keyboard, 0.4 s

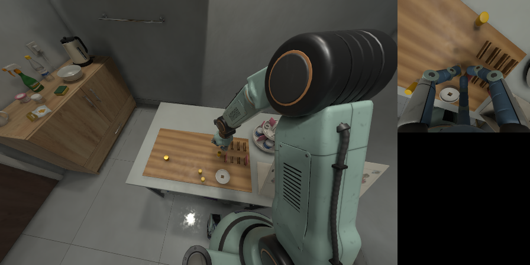R 125 663 363, 2 99 14, 99 0 -13, 14, tips 0 -15 146, 13 8 147, -13 8 147. Base. Camera 1559, 0 83 56, 100 0 0

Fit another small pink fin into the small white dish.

> a11 f9 s2 e1
